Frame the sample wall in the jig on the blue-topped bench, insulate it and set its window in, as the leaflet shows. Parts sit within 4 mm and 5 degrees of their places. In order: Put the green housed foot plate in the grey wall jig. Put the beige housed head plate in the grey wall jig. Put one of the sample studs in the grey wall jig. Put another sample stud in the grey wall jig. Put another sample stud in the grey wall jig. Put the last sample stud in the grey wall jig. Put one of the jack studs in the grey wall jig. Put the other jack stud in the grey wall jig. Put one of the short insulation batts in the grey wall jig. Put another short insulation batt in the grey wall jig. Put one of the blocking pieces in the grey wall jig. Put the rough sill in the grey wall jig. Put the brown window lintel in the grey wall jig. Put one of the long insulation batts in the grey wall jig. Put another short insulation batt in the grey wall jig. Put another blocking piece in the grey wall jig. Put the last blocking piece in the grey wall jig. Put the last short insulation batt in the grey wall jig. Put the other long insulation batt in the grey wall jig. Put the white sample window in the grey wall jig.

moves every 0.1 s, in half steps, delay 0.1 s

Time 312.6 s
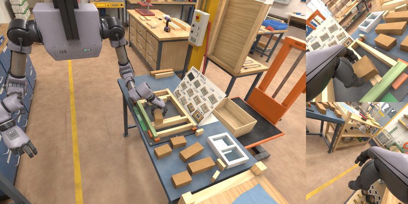C539 R361679374500600500577500437059t515510624i524584625m505583625r489540566l473538559e310651459 L521690458500600499401500485050t515486624i523421625m505421625r488457556l472460551e462654527

L488510563503466501500
L490518544500476500500
L493524523500488500500
L497518508
hold
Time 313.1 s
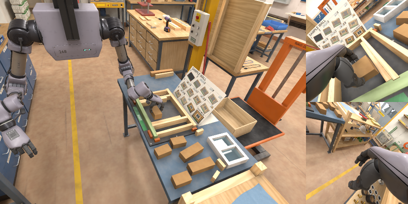C539 R361679374500600500577500437059t515510624i524584625m505583625r489540566l473538559e310651459 L519694469500600499407500464050t515486624i523421625m505421625r488457556l472460551e461652535

hold
hold
L501506497505500502500
L501512497507500501500
L501516497504502500500
L500520500
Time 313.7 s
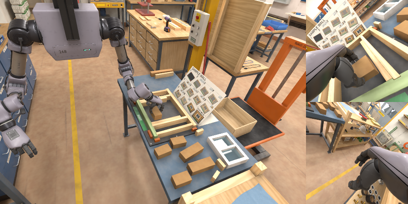C539 R361679374500600500577500437059t515510624i524584625m505583625r489540566l473538559e310651459 L519696469499600502407500464050t515486624i523421625m505421625r488457556l472460551e460653533

L501524502
L500524500
L499524498
L501524497
L502524499
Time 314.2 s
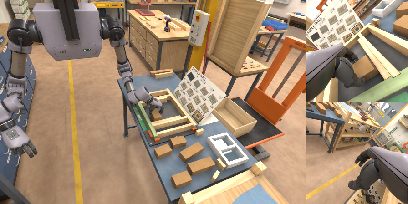C539 R361679374500600500577500437059t515510624i524584625m505583625r489540566l473538559e310651459 L519702469499600503406500465050t515486624i523421625m505421625r488457556l472460551e458653533

L502524499
L499520498
L499514498
Lt501481497m500511497
hold
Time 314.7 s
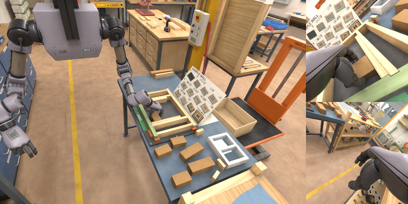C539 R361678374500600500577500437059t515510624i524584625m505583625r489540566l473538559e310651459 L519708469500600503406501465050t515486624i523421625m505421625r488457556l472460551e457654531

L500500500
hold
Lt501485498i500506499m500508498
L500502500t500495500i500502500m500503500
Lt500501500i500499500m500499500
hold
Li500499500m500499500
Lt500501500i500499500m500499500
L500500500499498503500t500503500i500497500m500497500
L504492500493498514500t500507500i501494500m500493500r500501503l500501502
L508484503488500526500t500508500i501492500m500491500r500501505l500502505
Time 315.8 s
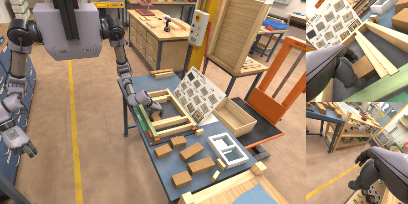C539 R361679374500600500577500437059t515510624i524584625m505583625r489540566l473538559e310651459 L519708469499600502406500465056t514489624i524419625m505419625r488457556l472460551e457654531

L504486503487500528500t500505500m500494500r500501505l501502506
L496496500487500524500m500497500r500501505l500501505
L486502493493500514500r500501505l500500503
L481502493498500505500r500501504l500500502
L476500491t501500500
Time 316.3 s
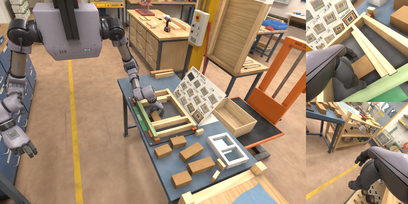C539 R361679374500600500577500437059t515510624i524584625m505583625r489540566l473538559e310651459 L518706469480598492409479466071t514496624i524411625m505410625r489459563l473462558e469649538

L476500491
L479500492
L483500492
L489500496
L496498500
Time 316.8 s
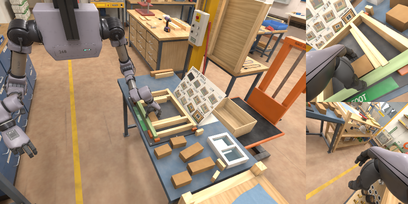C539 R361678374500600500577500437059t515510624i524584625m505583625r489540566l473538559e310651459 L513706466479597492409478465071t515497624i524411625m505410625r489460566l473462559e462652535

L501488502503500492500
L504474503506500484500
L500454500509500476500
L499442498511500471500
L497462499509500481500
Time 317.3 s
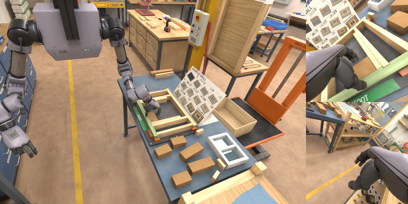C539 R361679374500600500577500437059t515510624i524584625m505583625r489540566l473538559e310651459 L513700467490599496407489465072t515497624i524410625m505410625r489460566l473462559e457653533

L497484499
L500498500501500497500
hold
L500502500
L501500497t500497500i500502500m500502500
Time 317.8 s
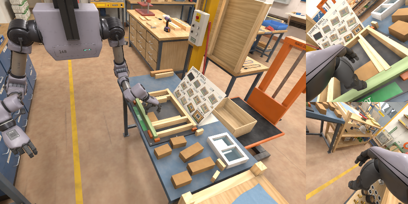C539 R361679374500600500577500437059t515510624i524584625m505583625r489540566l473538559e310651459 L512695466499600500406499465072t515497624i524410625m505410625r489460566l473462559e452654530

L505500487500508500500t500498500i500501500m500501500
L507502472500518500500t500492500i500504500m500503499r500500499
L511502457500528500500t500498500i500502500m500501500r500500501
L512500446498534501500t500497500i500502500m500502500
L512500441497538499500t500502500
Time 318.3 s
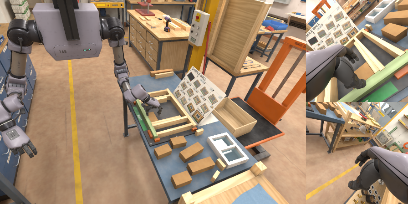C539 R361679374500600500577500437059t515510624i524584625m505583625r489540566l473538559e310651459 L514696461499600500403499476063t515491624i524414625m505412625r489460565l473462559e453655528

L512500441499538498500
L512500441499538498500
L515500442500538500500
L515500442498538501500
L515500442497538499500
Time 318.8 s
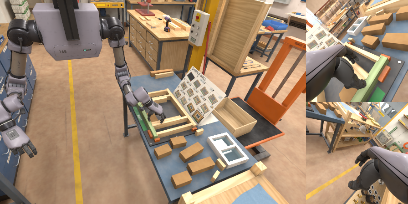C539 R361678374500600500577500437059t515510624i524584625m505583625r489540566l473538559e310651459 L518696446499600500401499511064t515493624i524414625m505413625r489460567l473462559e456657521

L512500441499538498500
L512500441499538498500
L514498440498538501500
L515500442498538501500
L515500442499538498500
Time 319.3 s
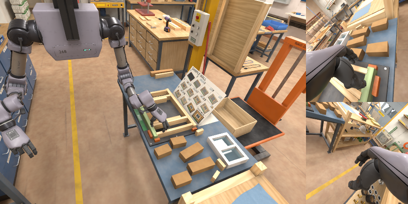C539 R361678374500600500577500437059t515510624i524584625m505583625r489540566l473538559e310651459 L521696431499600500409499541064t515493624i524414625m505413625r489460567l473462559e462657513

L513500443499538498500
L513500443498538501500
L513500443498538501500
L515500442500538500500
L512502441500536500500
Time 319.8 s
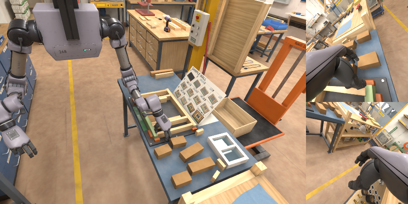C539 R361679374500600500577500437059t515510624i524584625m505583625r489540566l473538559e310651459 L525696414499600500432500573064t515493624i524414625m505413625r489460567l473462559e470656503

L512508441499536498500
L512518446499534498500
L509526467498522501500
L505530487498510501500
L500522500
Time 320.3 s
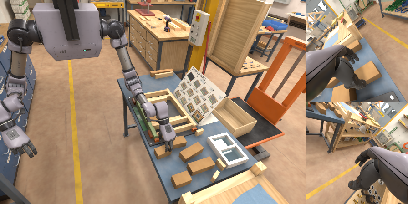C539 R361678374500600500577500437059t515510624i524584625m505583625r489540566l473538559e310651459 L528700400500600500456500590064t515493624i524414625m505413625r489460567l473462559e476654492

hold
hold
L500500500
L500504500
L500514500
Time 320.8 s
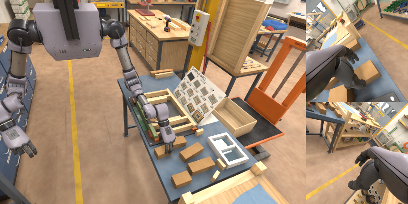C539 R361679374500600500577500437059t515510624i524584625m505583625r489540566l473538559e310651459 L528703400500600500457500590064t515493624i524414625m505413625r489460567l473462559e476654491

L500524500
L498530501
L498528501
L500524500
L500518500
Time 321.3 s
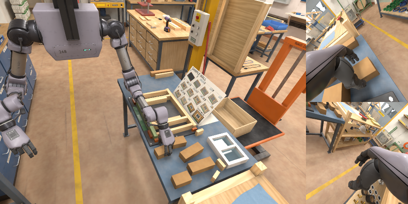C539 R361679374500600500577500437059t515510624i524584625m505583625r489540566l473538559e310651459 L528709401500600500457500590064t515493624i524414625m505413625r489460567l473462559e475654491

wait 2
L500500500
hold
Lt500498500i500502500m500502500
Lt500494500i500505500m500505500
Lt500495500i500505500m500508500
Lt500495500i500505500m500505500
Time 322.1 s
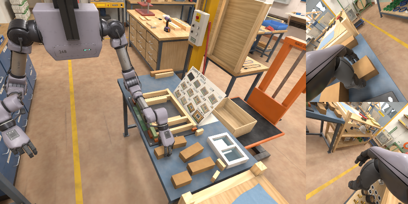C539 R361679374500600500577500437059t515510624i524584625m505583625r489540566l473538559e310651459 L528711401500600500457500590060t515491624i524416625m505415625r489460567l473462559e475654490

Lt500496500i500505500m500505500
Lt499500500i500501500m500501500
Lt500488499i500505500m500506499r500500498l500500499
Lt502476496i499510499m500511497r500500497l500500497
L500498500t503468493i499515498m500515496
L500482500t503471494i499514498m500514496r500500497
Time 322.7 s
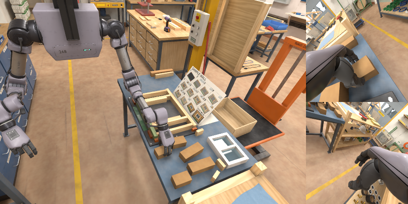C539 R361679374500600500577500437059t515510624i524584625m505583625r489540566l473538559e310651459 L528711401500600500457500590050t515486624i523421625m505421625r489459564l473462557e475654490

L500462500t502472494i499515497m500515496r500500497l500500498
L502440499t502475495i499514498m500514497l500500498
L501426502t502477496i499512498m500513497r500500497l500500498
L498428519500492500500t502479497i499510499m500511498l500499498
L494438538500482500500t502481497m500510498r500499497l500499498
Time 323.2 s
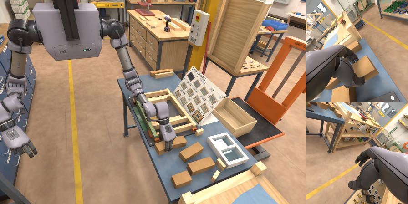C539 R361678374500600500577500437059t515510624i524584625m505583625r489540566l473538559e310651459 L528697401500600500457501590050t515486624i523421625m505421625r489459560l473462554e476654492

L488462563501472502500t502482497i499509499r500499497l500499498
L485484577501466502500t502483498m500509498l500499498
L483498583502464499500i499508499r500499498
L483500583502462499500l500499499
L482500584500462500500
